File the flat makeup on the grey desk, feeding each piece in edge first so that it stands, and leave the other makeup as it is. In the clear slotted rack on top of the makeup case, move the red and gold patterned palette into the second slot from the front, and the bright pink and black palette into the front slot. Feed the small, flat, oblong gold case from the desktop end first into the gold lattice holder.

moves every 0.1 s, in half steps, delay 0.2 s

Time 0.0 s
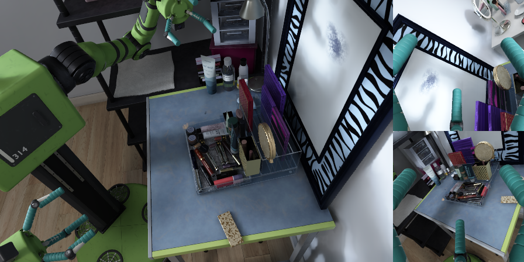C551 R429621298573507568568486428102e339667268 L491589394547507412419542460102e428642464

hold
L507514504500494500500
L517534510502484501460
L529556514501472498460
L536564519501464491463
L541574522499458490500
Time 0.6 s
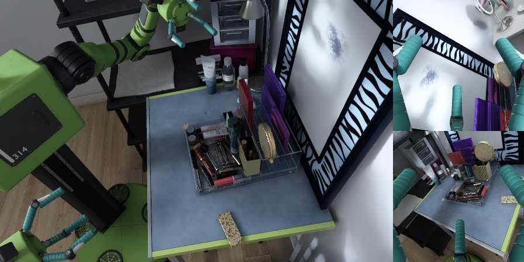C551 R429621298573507568568486428102e339667268 L493594396554507416422542454072e424645464

L548584526499456495500
L553592529496458507500
L555592528493460517500
L552584526490464524500
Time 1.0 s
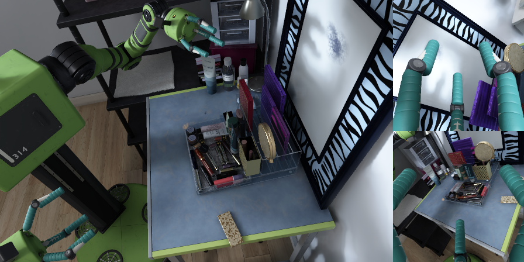C551 R429621298573507568568486428102e339667268 L501608400573505432437544436056e414653462

L547576523490466529500
L539566521489468531500e515534470
L534560520488466532500e532554445
L531554518486466531500e550578407
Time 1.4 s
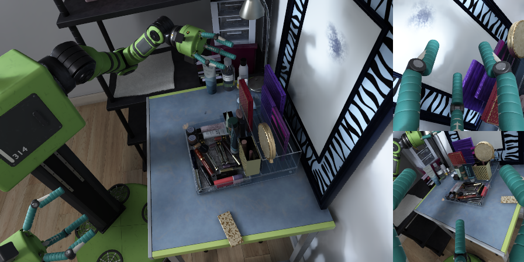C551 R429621298573507568568486428102e339667268 L510622404584514448446530421056e412657459

L528550516486466531500e563588372
L522546513486466529500e569582350
L520542509486466529500e570564346
L517538510484466528500e567542351
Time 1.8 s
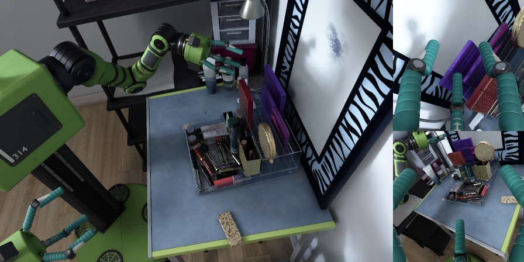C551 R430621298573507568568486428102e339667268 L515632407590527466462512409056e422671440

L516534509484466528500e561524360
L513532510484464528500e554510369
L509528508483464525500e549498378
L507526509483464525500e545490385
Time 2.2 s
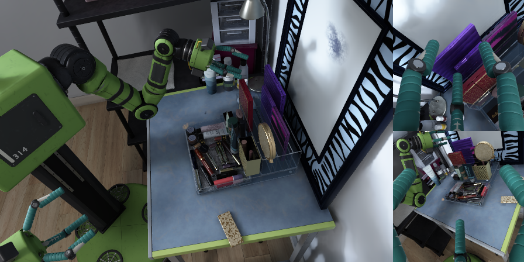C551 R429621298573507568568486428102e339667268 L518637409590537479478500403056e432677415

L505524508483464525500e541482390
L505522508483464525500e539474398
L503520506481464524500e536466403
L501518505481464524500e534460406
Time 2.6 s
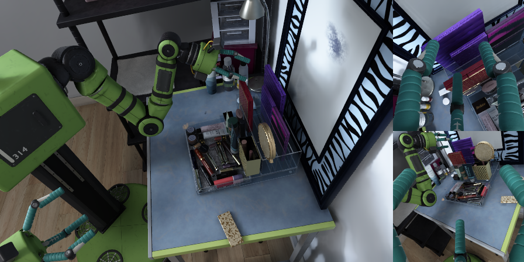C551 R429621298573507568568486428102e339667268 L519642410586550495503486401056e440674396

L499518506482464527500e534454411
L497516505482466527500e534448418
L495514504481466528500e535442425
L495512504483468529500e537436429
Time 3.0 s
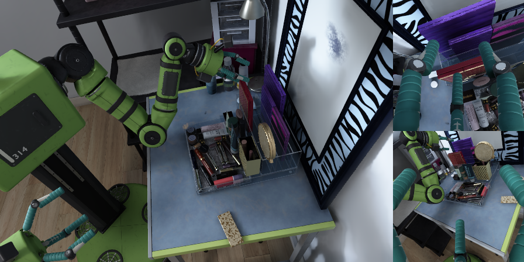C551 R429621298573507568568486428102e339667268 L519644411579561505523478405056e446667380

L498512503482470531500e537428433
L498512503482472534500e538422439
L499512502481476536500e539416449
L503516502483480537500e538418462
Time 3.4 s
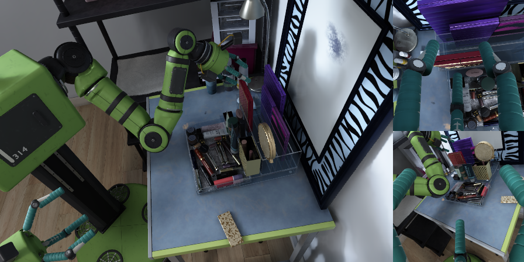C551 R429621298573507568568486428102e339667268 L518647412565575510544473414056e452655368

L512520503486484536500e536424475
L515518502489488526500e528444488
Le515470495
hold
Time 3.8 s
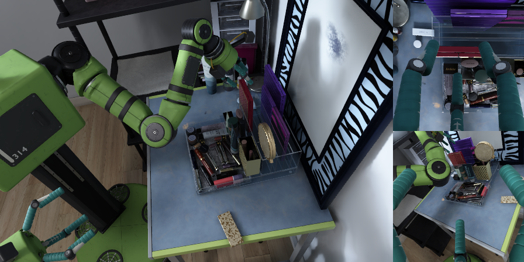C551 R429621298573507568568486428102e339667268 L520650412546588508559476422056e458642363

hold
hold
L500500500502502501494
L502502501505516503500e503488495
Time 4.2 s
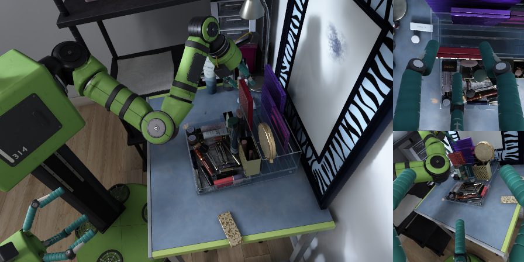C551 R429621298573507568568486428102e339667268 L520650412546589508559477423056e459641363

L503502499513534505500e505472487
L504504500523562509500e510456483
L505506499531584511500e513444482
L504506500536604514500e516432484
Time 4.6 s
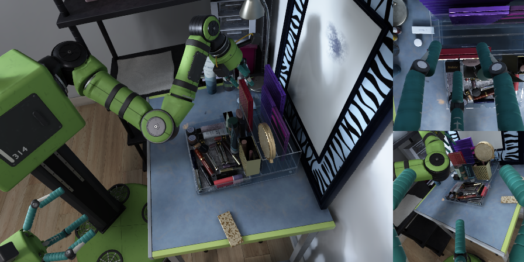C551 R429621298573507568568486428102e339667268 L521650412544589506545483412050e460637361

L505506499539614516500e516420484
L504506500544620516500e517428494
L507506500544622516500e514442499
L506506501544622516500e512466507
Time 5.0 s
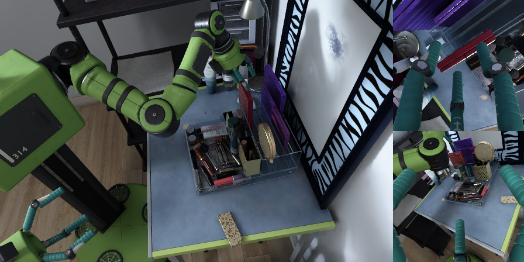C551 R429621298573507568568486428102e339667268 L522652412537593499474509404050e463625359

L506506501544622516500e509476508
L505506503542616515500
L505508503538608515500
L503518502528584519500e507500511
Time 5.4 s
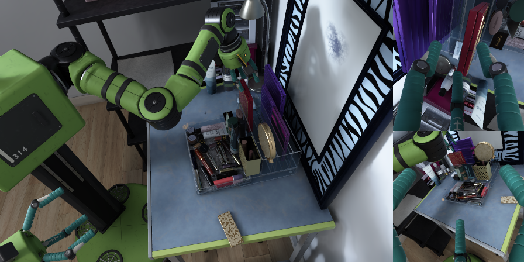C551 R429621298573507568568486428102e339667268 L523653413527596501418524449050e465620361

L502530501516560524500e509490512
L500540500507534520500
L500542500500514516500
L499532502499504509500
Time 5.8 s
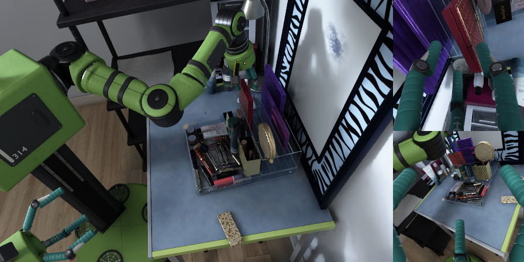C551 R429621298573507568568486428102e339667268 L523657413517599503403517481050e466620363

L500516500500500504460
L498506499500500500460
L498500499500500500460
L500500500500500500470
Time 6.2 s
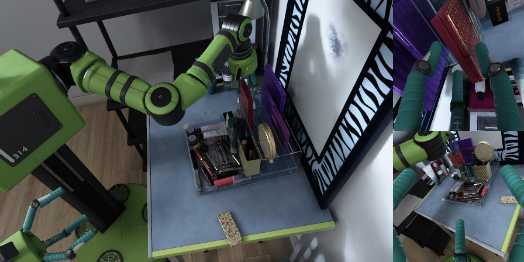C551 R429621298573507568568486428102e339667268 L523661413513599502402513483030e467621364

hold
hold
hold
hold
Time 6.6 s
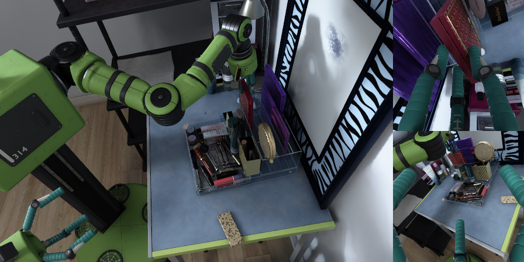C551 R429621298573507568568486428102e339667268 L523661413512599502402513483030e467621364

L500474500
L498446499501500498500e503460495
L498414499e502434492
Re500500500 L494396499e501412494
L494388499500500496500e499406495
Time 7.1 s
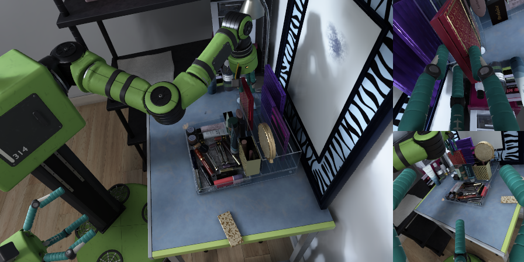C551 R430621298573507568568486428102e339667268 L523656413513599502402513483030e467616364

L498394499501500494500e497420498
L506426497503500483500e489454487
L512460495504500477500
L512486495503500479500
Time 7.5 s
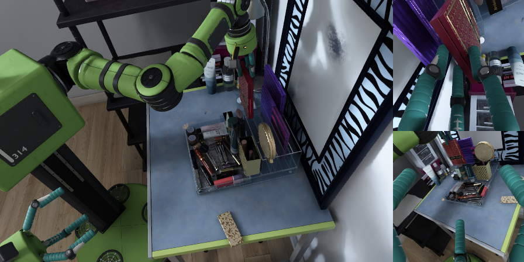C551 R429621298573507568568486428102e339667269 L522638413516599503403516483030e467602363

hold
hold
hold
hold
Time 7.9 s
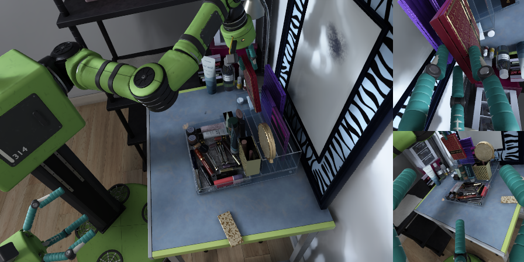C551 R430621298573507568568486428102e339667268 L524635412526596505405526483030e465602360

L500504500500500496500
L502508501502500492500
L503512502502502489500
L503512502502502489500
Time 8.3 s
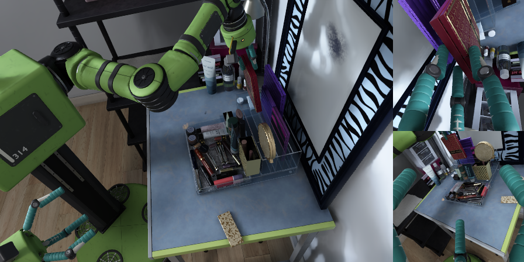C551 R430621298573507568568486428102e339667268 L524635412527596505405527483030e465603359

L502512501
L500510500
L497506498
L496504500
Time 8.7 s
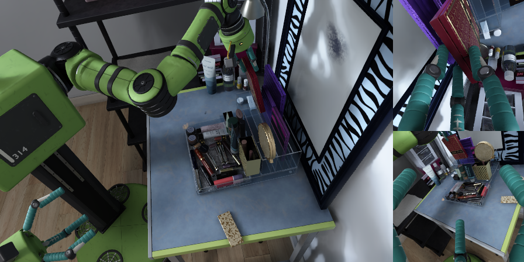C551 R430621298573507568568486428102e339667268 L525638412532595505407533484030e464605358

L500502500499500502500
L503502502499500506500
L510502503498500508500
L512502503499500509500
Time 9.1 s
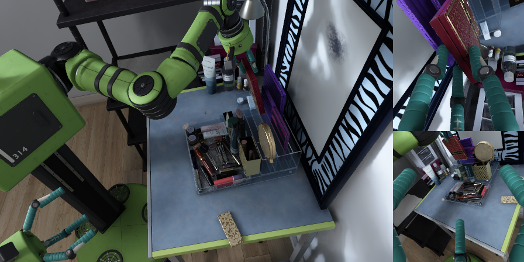C551 R429621298573507568568486428102e339667268 L525639412532595505407532484030e464605358

L512502503499500509500
L511502502499500506500
L511502502499500506500
L511502502499500506500
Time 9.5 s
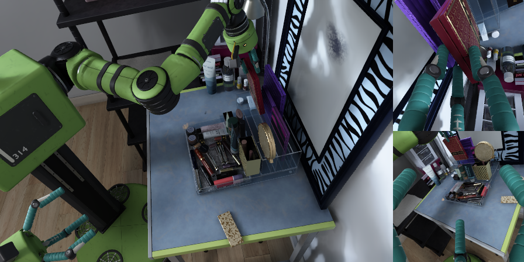C551 R430621298573507568568486428102e339667268 L527639413526596505405526484029e466605362

L511502502499500506500
hold
hold
hold
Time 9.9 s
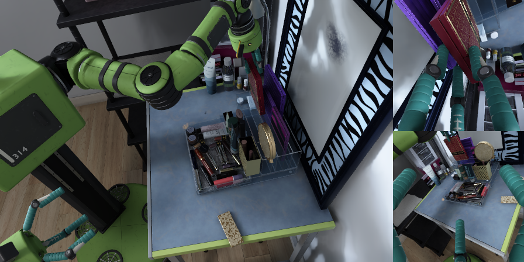C551 R430621298573507568568486428102e339667268 L529640413522597504404523484029e468604364

L500500500500500500500
L511510502499500506500
L521526503498500515500
L527550505497500517500
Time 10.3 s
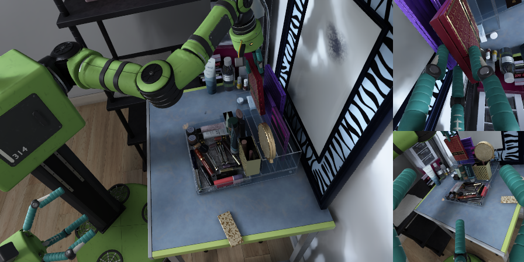C551 R429621298573507568568486428102e339667268 L530641413520598503403520484029e468604365

L523568504496500514500
L515582502498500508500
L506582501
L500568500
